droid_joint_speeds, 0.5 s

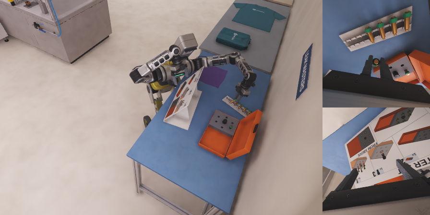R joints 141 37 -73 107 -56 104 -119, 292 -100 273, 40 16 -90, -37 93 0, 110. L joints 128 50 -114 78 -58 91 100, 497 293 104, 7 -23 -97, 96 -26 13, 21. Torso joints 235. Base. Camera 1128 -705 1218, -55 30 -78, 42 90 6

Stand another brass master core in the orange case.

[0.00, 0.00, 0.00, 0.00, 0.00, 0.00, 0.00, 0.00, 0.01, -0.59, -0.02, -0.18, -0.46, 0.02, -0.45, 1.00, 0.000, 0.000, 0.000, 0.000]
